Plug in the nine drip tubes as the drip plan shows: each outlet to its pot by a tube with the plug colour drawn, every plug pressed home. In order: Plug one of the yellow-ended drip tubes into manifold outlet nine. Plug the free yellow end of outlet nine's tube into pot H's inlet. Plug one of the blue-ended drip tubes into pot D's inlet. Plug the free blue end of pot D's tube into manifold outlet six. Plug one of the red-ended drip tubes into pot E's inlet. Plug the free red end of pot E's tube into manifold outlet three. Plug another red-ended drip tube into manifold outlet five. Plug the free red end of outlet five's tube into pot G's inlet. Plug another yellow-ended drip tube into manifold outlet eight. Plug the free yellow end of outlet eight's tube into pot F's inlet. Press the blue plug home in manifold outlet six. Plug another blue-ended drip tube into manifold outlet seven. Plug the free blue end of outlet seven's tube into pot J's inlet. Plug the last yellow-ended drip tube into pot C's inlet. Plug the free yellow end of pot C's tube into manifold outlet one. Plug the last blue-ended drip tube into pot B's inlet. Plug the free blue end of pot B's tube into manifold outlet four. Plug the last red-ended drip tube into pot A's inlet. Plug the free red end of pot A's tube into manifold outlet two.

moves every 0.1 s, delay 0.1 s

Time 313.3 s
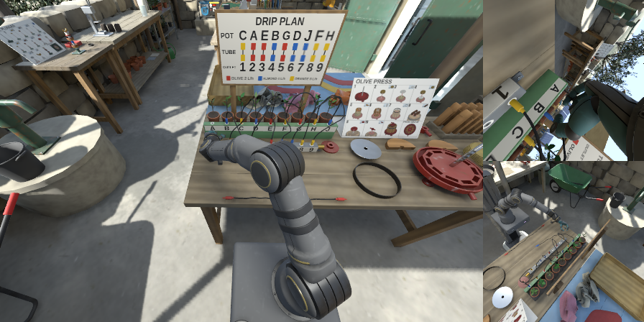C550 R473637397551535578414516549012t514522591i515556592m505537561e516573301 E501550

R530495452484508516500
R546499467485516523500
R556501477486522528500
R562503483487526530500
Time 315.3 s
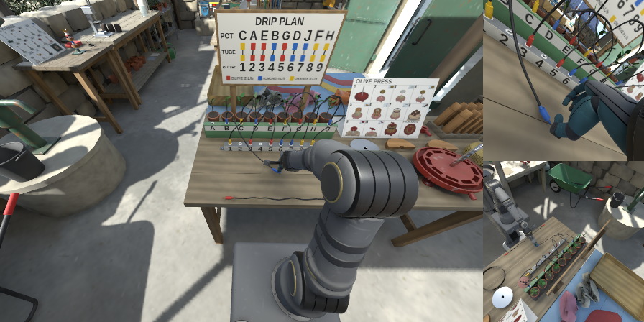C550 R542656365491599507532497595012t514522591i515556592m505537562e540556280 E501550

hold
hold
hold
hold
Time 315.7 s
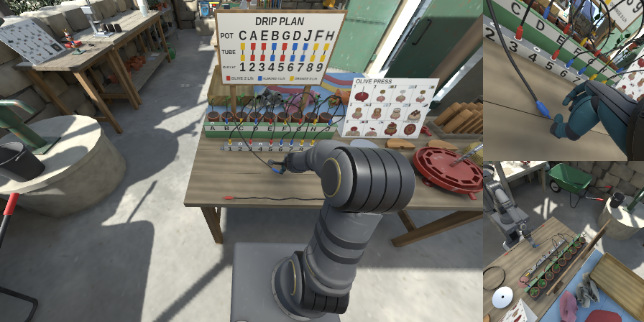C550 R544658365486599506538500592012t514522591i515556592m505537562e541556282 E501550

hold
hold
R500500500
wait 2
R500500501
hold
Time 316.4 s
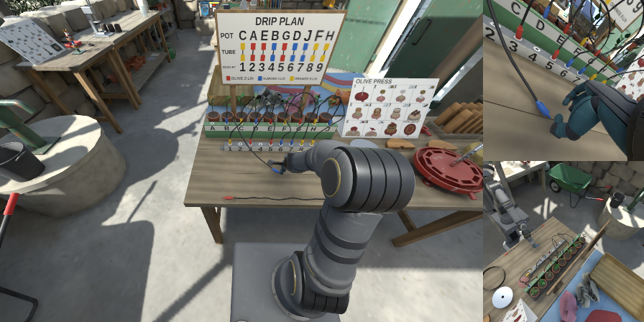C550 R544659365486599506538500592012t514522591i515556592m505537562e541556282 E501550

hold
hold
R495503503500501500500
R490507505
R484511508
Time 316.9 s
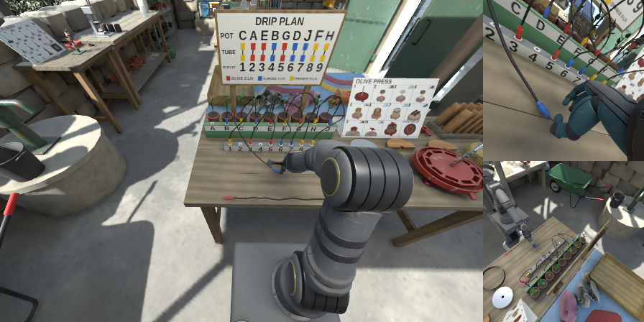C550 R544659365486599506539500592012t514522591i515556592m505537562e541557283 E501550

R482514509500501501500
R486516507
R491517505
R495515503
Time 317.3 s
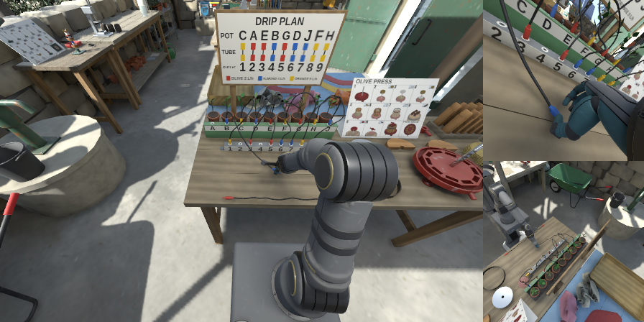C550 R539663368486599506540500592012t514522591i515556592m505537562e540559287 E501550

R497513502
hold
hold
hold
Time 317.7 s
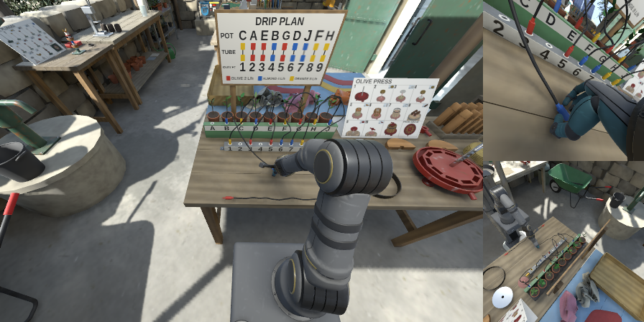C550 R538667368485599506540500592012t514522591i515556592m505537562e542561291 E501550

hold
R500500500
hold
Rt500503500i500497500
Rt500505500i500495500
Ri500495500
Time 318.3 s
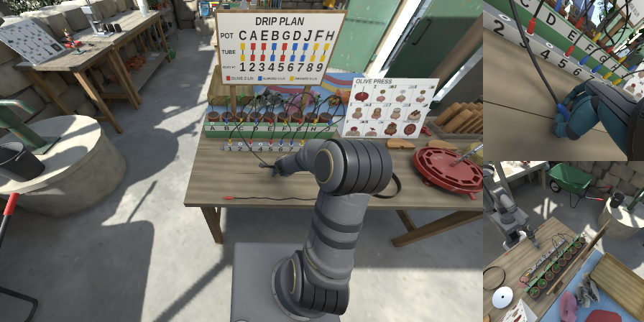C550 R537668368485599506540500592010t514523591i515555592m505537562e542561291 E501550

R501501500i500495500
Ri501495500
Rt500501500i501495500
Rt500500499i500497498
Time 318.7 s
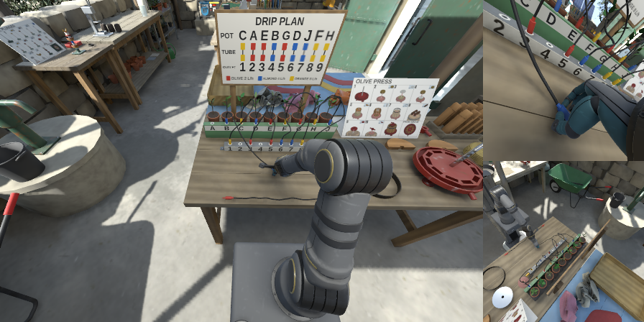C550 R538668368485599506540500592004t514527591i515550592m505537562e542561291 E501550

Rt501507496i501492495m500500498
Rt502513492i503488491m500500497
Rt502515491i503487491
R500498501t502516492i503486492m500500497
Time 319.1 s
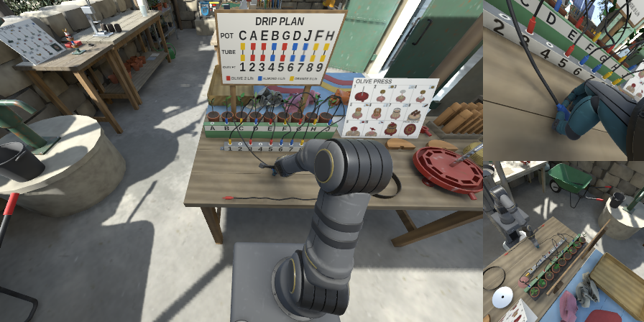C550 R538668368485599506540500592002t515528589i515547591m506537560e542561291 E501550

R500494500502501500500m500500497
R500488500504503500500
R500478500507506500500i503485491m500500497
R498469501510509501500
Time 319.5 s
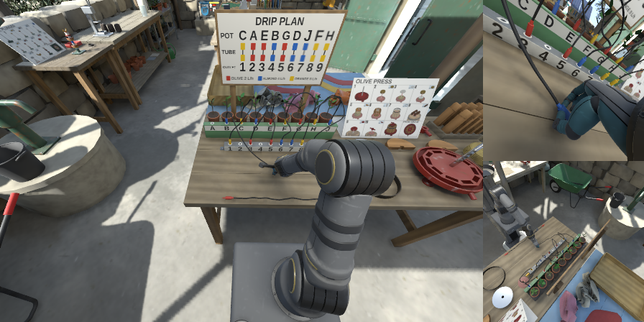C550 R538666368485599509541498591001t514529589i515548591m506537557e542560290 E501550

R495465504514513503500
R491465508516516505500m500500498
R487469513518519508500
R484472517520520510500
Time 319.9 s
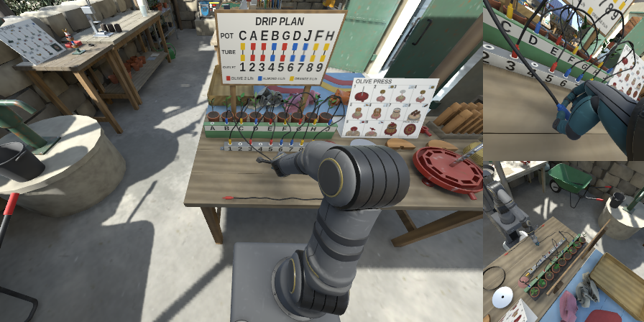C550 R536655370485596525554487583001t514529589i516548591m506537554e541557284 E501550

R482475519521520512500i503485490m500501498
R482477519522519514500
R481480519522518515500
R482483520522517516500
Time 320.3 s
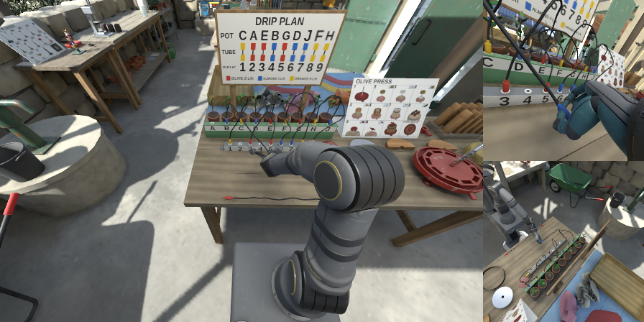C550 R530647376481585549572479566001t514529589i515547591m506538552e539557283 E501550

R481487521522516517500
R481490521522515518500
R480493522523514519500
R480495522523513519500
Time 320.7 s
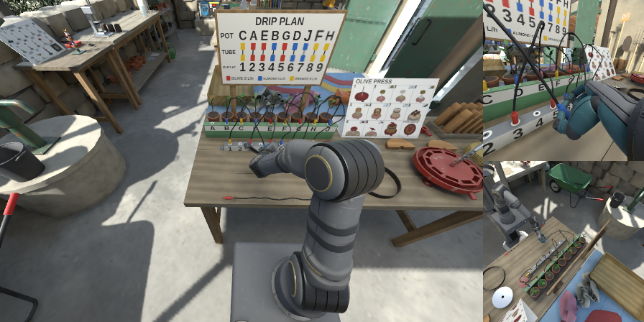C550 R524643383477567570586480547001t514529589i515547591m506538552e537560289 E501550

R482498523523513519500
R486502525522512518500e495527536
R494509529520512516500
R502516533517512514500
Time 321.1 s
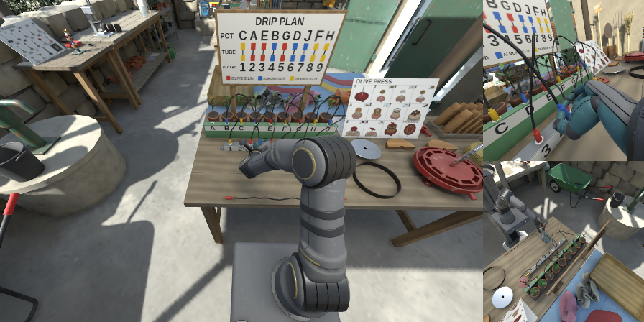C550 R519641391477544587595489530001t514529589i515547591m506538552e535566299 E501550

R508521536515512512500
R512523536513511510500
R512521530510509507500
R510516522507506505500
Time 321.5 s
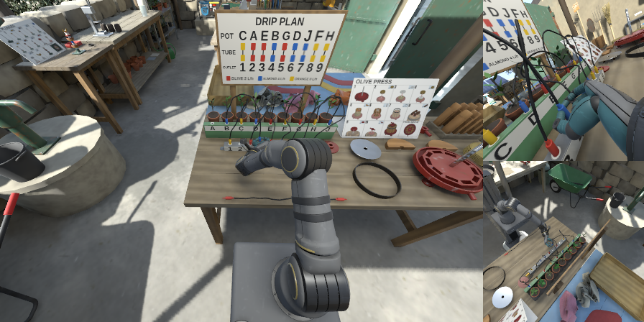C550 R521647403484526595599498517001t514529589i515547591m506538552e534578310 E501550

R506509513504504503500
hold
hold
Rt503514493
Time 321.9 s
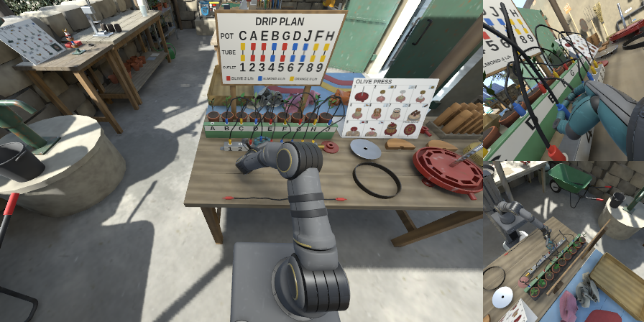C550 R523650407488521597599500512001t514529589i515547591m506538552e533585315 E501550

R501500500
hold
R501500500
R501502500502500503500
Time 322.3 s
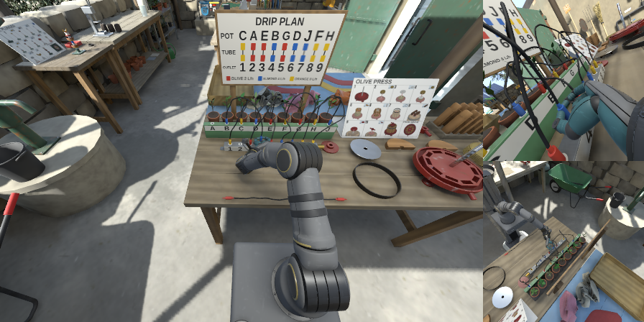C550 R523650407488521597599500512001t515529589i515547591m506538552e533585315 E501550

R502505500503500505500
R502507500503500505500
R502507500
R501507500
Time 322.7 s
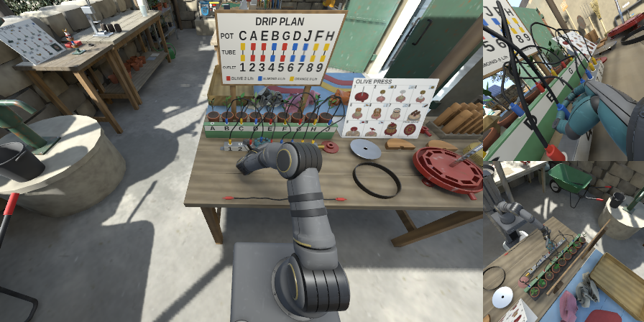C550 R523652407487518597599504512001t515529589i515547591m506538552e533586316 E501550

R501507500
R500507500
R501507500
hold
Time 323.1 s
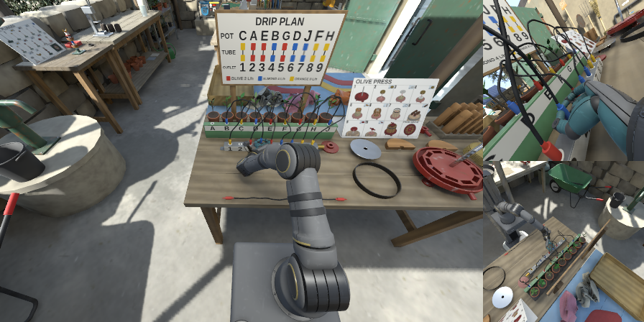C550 R523654407487518598599505512001t515529589i515547591m506538552e533588316 E501550

hold
hold
hold
R500502500
R500504499
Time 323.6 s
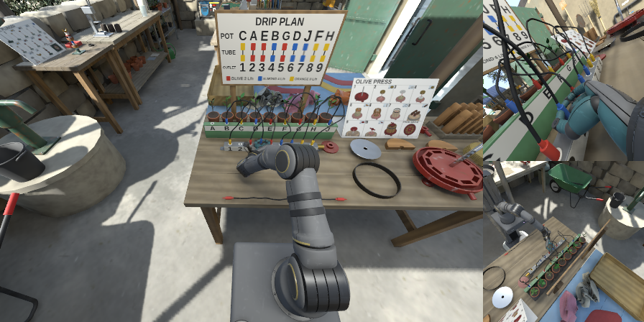C550 R523655407487518598599504512001t515529589i515547591m506538552e533589317 E501550

R499505499
R500507499
R500508500
R500509500
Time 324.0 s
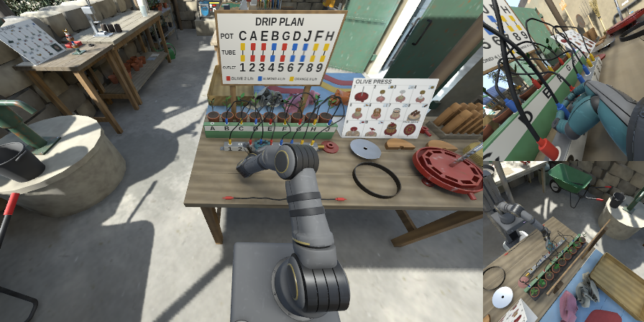C550 R523655407487517598599504512001t516529589i516547591m506538552e533589317 E501550

R500510500
R500510500
R500510500
R500510500
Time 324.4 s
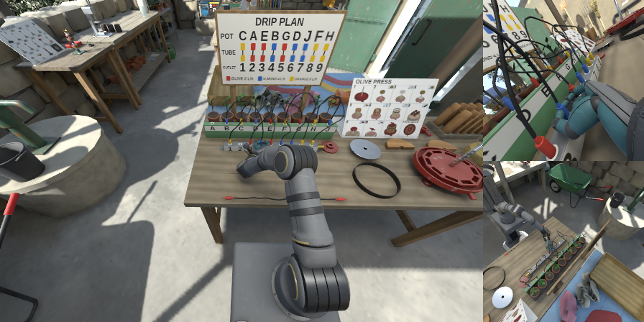C550 R523657407487517598599504512001t516528589i516547591m506538552e533590318 E501550

R499511500
hold
hold
hold
R500508500t499511495i502488493
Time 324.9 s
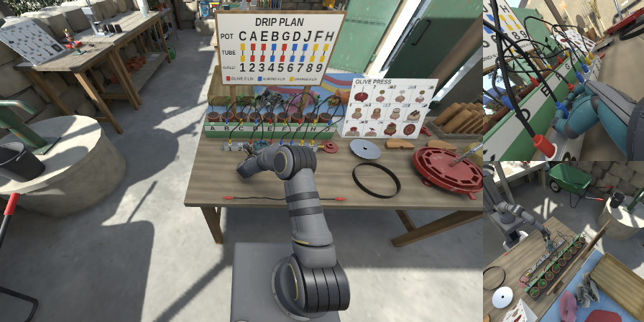C550 R525651408487517598599504512002t518528589i516547591m505538552e535585319 E501550

R500506500t500504499i501496498
R500504500t500499500i499500500
R500503499t500499500i500501500
R500502496t499498500i499501500
R500500491499499501500t499498500i500502500
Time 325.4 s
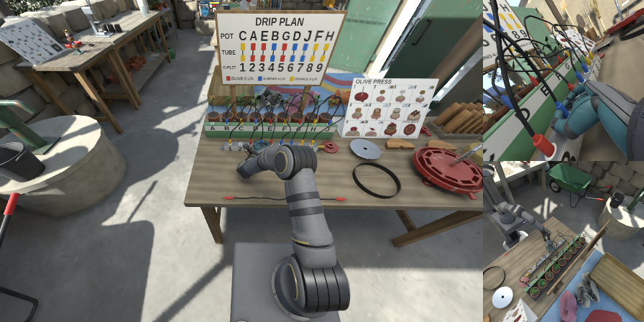C550 R523657407487518598599504512004t518527589i515549592m505538552e533591318 E501550

R498494481496495499500t499494500i499506499m500500501
R495485472492491496500t498495501i499508499m500497504
R492472465486485491500t498498501i499506500m500500507
R493464462481480486500t498501501m500500505
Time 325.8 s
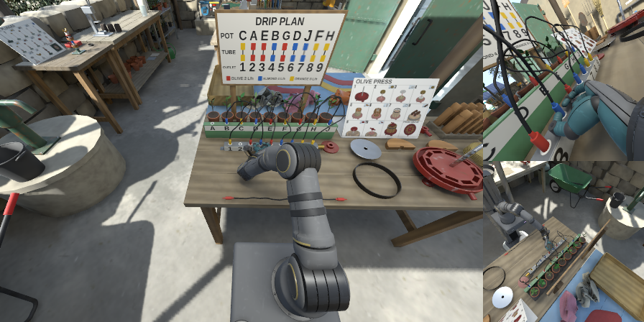C550 R522656402483521596599503516011t517522590i515554591m505537553e534586315 E501550

R503465461476478481500t498501500i500500501m500500505
R516470460474478478500i500499500m500500504
R529477461474480475500
R539483462475481473500m500500502
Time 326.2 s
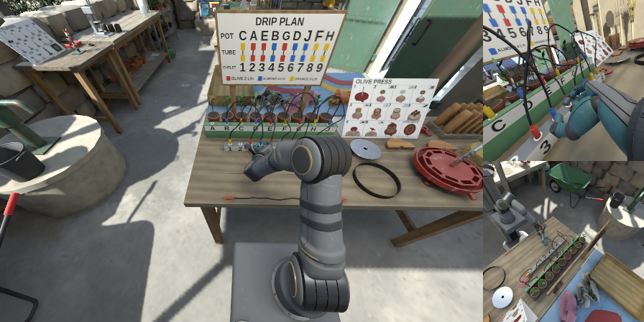C550 R521646391470546584592493538011t515522590i514557592m505536560e537567300 E501550

R543486464476482472500
R545488465477482472500
R544489466478482472500
R544490466479482473500
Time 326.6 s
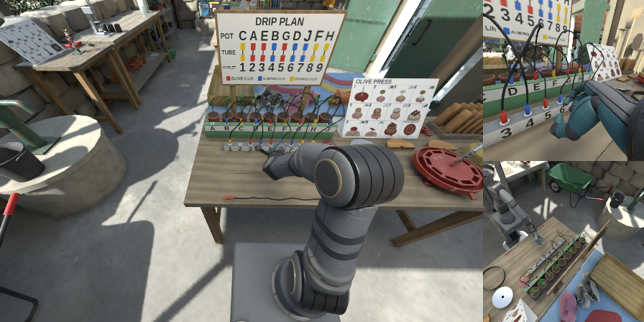C550 R534642379473574562578480559011t514522590i514556592m505536562e540557282 E501550

R544494466479481475500
R545499466478480477500
R547506466477477480500
R548512465475476485500
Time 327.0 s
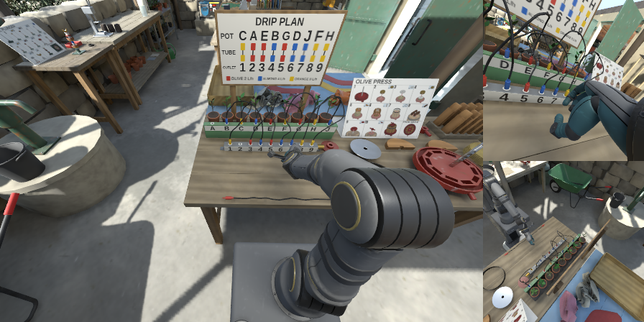C550 R548641367486591539558476578011t514522590i514556592m505536562e540553269 E501550

R543514468479479491500
R535512474485483496500e506500498
R527510480490487499500
R523508484493488501500
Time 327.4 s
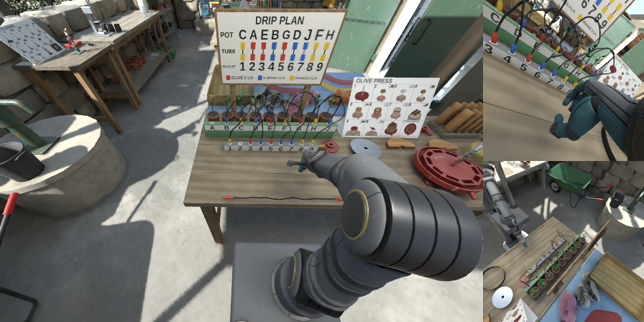C550 R561644356492599514536489593011t514522590i514556592m505536562e541553265 E501550

R522509485494488501500
R523509484494488502500
R530509478495484504500
R537509473495480507500
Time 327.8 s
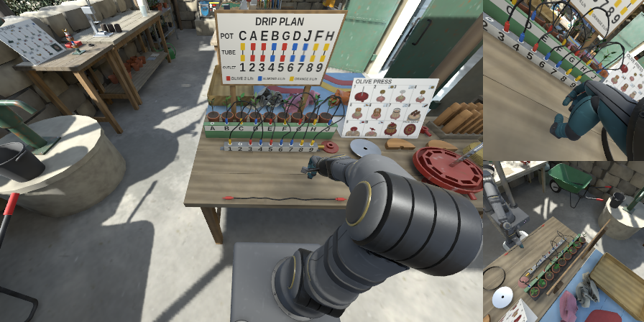C550 R568647351490599506524496597011t514522590i514556592m505536562e543553267 E501550

R535506474497481508500
R528503479499485507500
R517501487
hold
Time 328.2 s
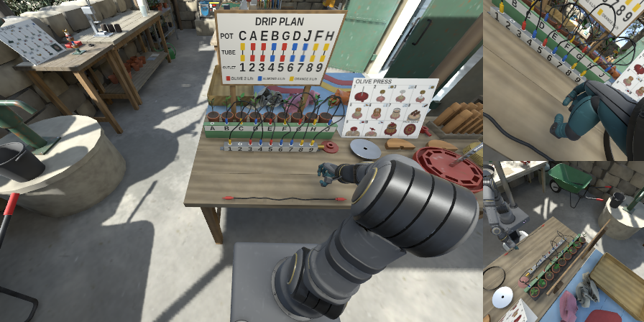C550 R578649343482598500505501600011t514522590i514556592m505536562e547554271 E501550

R504500498500498501500
hold
hold
hold
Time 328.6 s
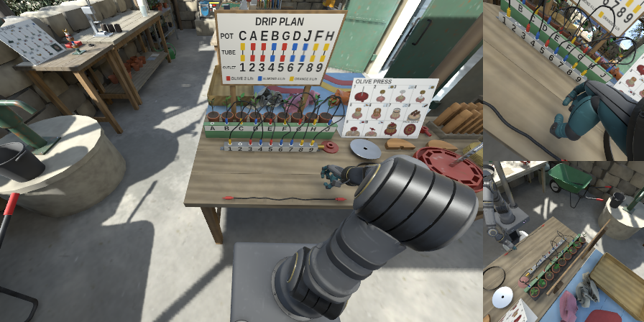C550 R580649341480598499501501600011t514522590i514556592m505536562e549554273 E501550

hold
B499506500
B498515500
B497526500
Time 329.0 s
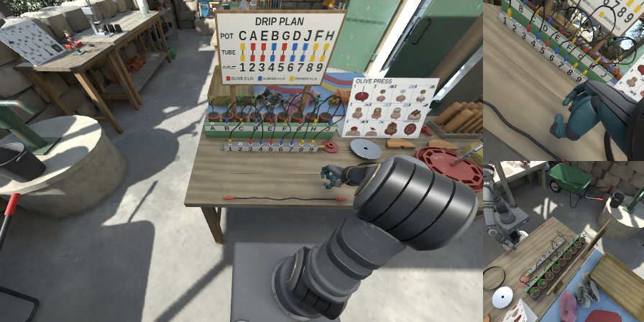C550 R579649341480598499501501600011t514522590i514556592m505536562e548554273 E501550

B496536500
B495546501
B493554501
B492561501
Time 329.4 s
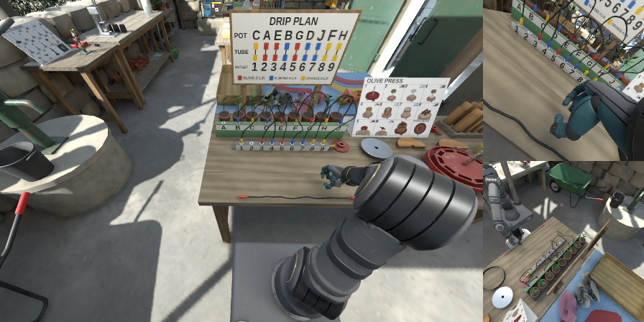C550 R576643342480598499501501600011t514522590i514556592m505536562e547548274 E501550

B492565500
B492568500
B492569500
B492568501
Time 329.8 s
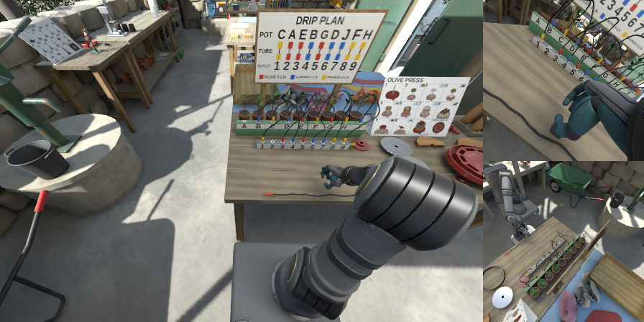C550 R577644344480598499501501600011t514522590i514556592m505536562e549549275 E501550

B492566501
B493561501
B494555500
B494547500
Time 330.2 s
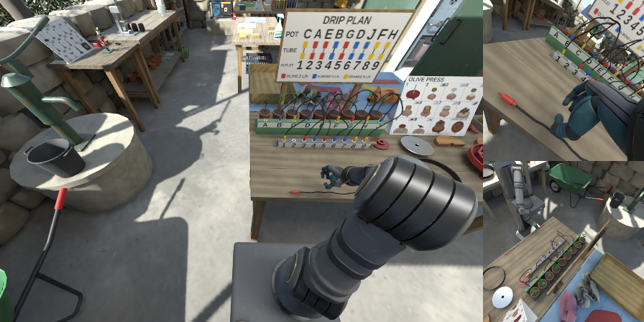C550 R580642347480598499501501600011t514522590i514556592m505536562e552547279 E501550

B495538500
B497527500
R502501501 B498516500
hold
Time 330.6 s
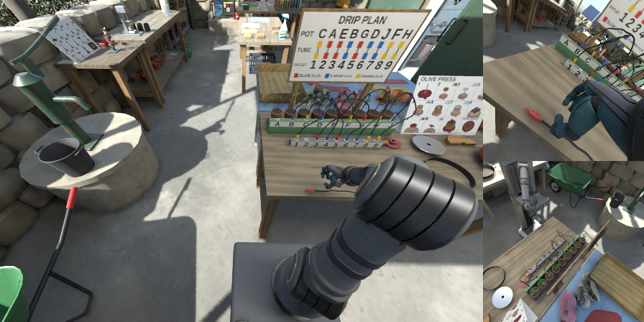C549 R579646343480598499501501600011t514522590i514556592m505536562e549552275 E501550

hold
hold
hold
hold
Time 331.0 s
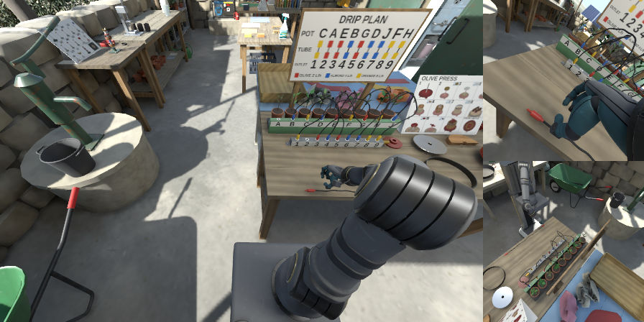C549 R579647343480598499501501600011t514522590i514556592m505536562e548552275 E501550

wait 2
E488496
E462489
E427480
E397472
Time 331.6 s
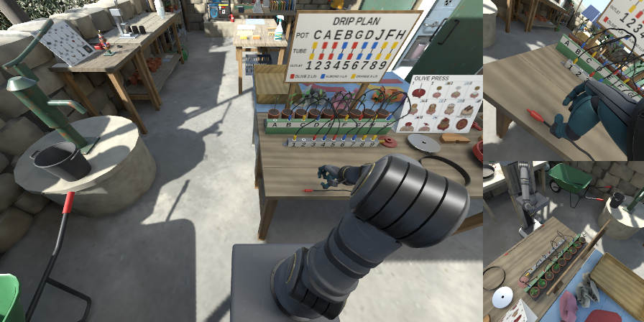C549 R577647345480598499499501600011t514522590i514556592m505536562e548552276 E499549

E381468
E385469
E408476
E443485
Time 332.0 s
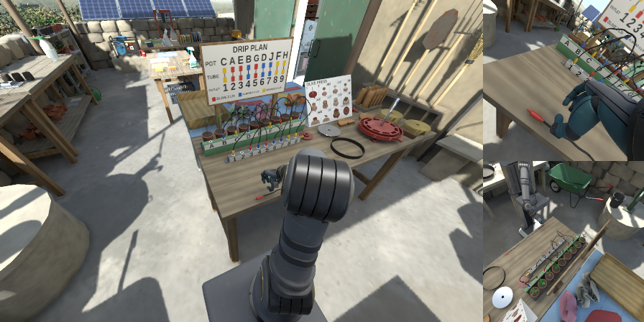C543 R525648363482598491458501591011t514522590i514556592m505536562e526553287 E473542

hold
hold
hold
hold
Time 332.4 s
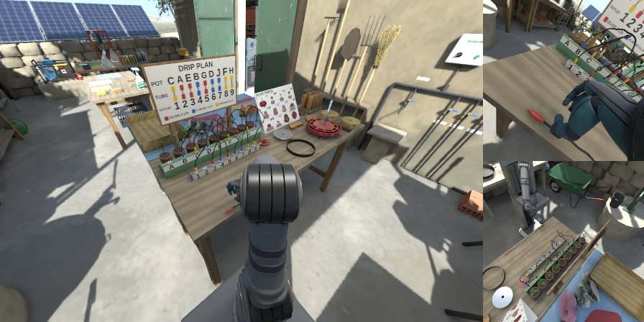C540 R491651366485598487437501578011t514522590i514556592m505536562e511556294 E461539

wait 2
R498507499
R497515498
R495525497500499501500
R493531496
